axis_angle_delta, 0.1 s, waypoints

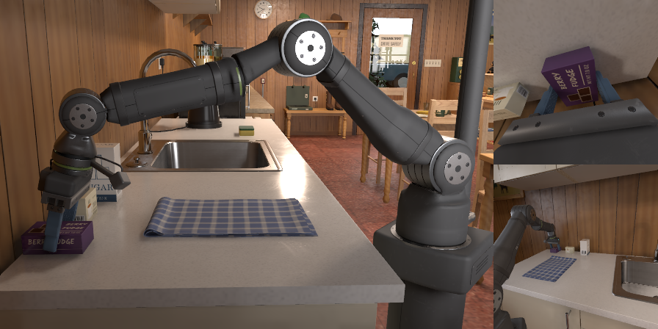R 698 -401 26, 18 -18 -97, 71 71 0, 69. Camera 1038 347 330, -72 -65 -23, -67 74 1

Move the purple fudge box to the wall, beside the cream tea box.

position: 0.0 0.0 -0.4; rotation: -0.45 -0.17 -0.87 0.1; gripper: 9.4
